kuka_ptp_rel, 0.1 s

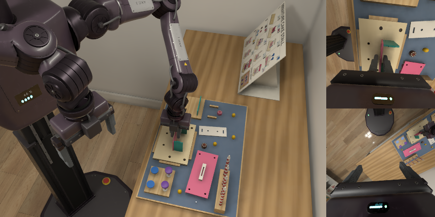R joints 162 10 -127 113 -40 57 -164, 376 -15 520, 0 0 -100, 0 100 0, 110. L joints 3 78 -47 109 -51 -24 46, 281 376 72, 0 0 -100, 86 51 0, 15. Torso joints 895. Base. Camera 782 -181 1114, -46 45 -76, 72 70 -2

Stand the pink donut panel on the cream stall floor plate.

; hold
